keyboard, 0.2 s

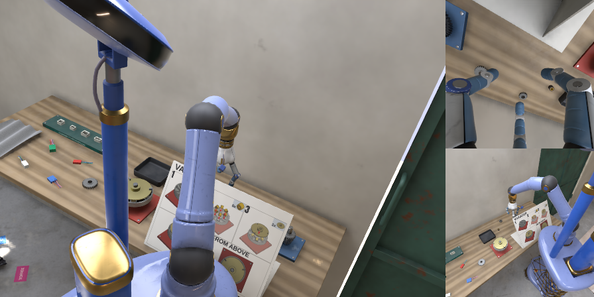R 110 977 1160, 0 100 -1, -85 1 53, 81, tips 0 -48 146, 43 24 146, -42 24 147. Base. Camera 1130, 7 59 81, 99 -12 0

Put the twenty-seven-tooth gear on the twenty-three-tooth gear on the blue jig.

> a42 w24
